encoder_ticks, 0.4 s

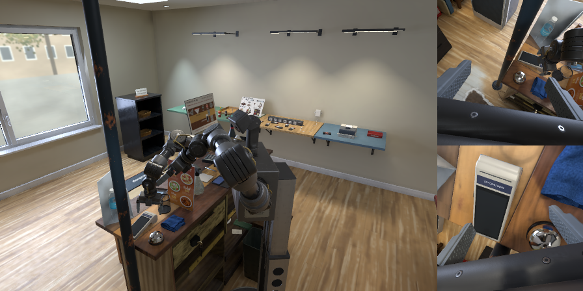R joints 105 -2 -118 76 -70 11 79, 598 -56 120, 15 -11 -98, -99 0 -15, 110. L joints 157 41 -102 134 -69 14 -6, 443 198 489, 69 -21 -70, -28 -96 0, 110. Torso joints 909. Base. Camera 278 1133 1001, -5 -92 -38, -100 6 0
3240,2024,704,2917,1255,2176,2944,110,3837,2519,891,3575,1268,2204,1976,110,909,0,0,2048

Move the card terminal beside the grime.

3205,2024,729,2754,1260,2248,2988,110,3837,2519,892,3575,1268,2204,1976,110,909,0,0,2048
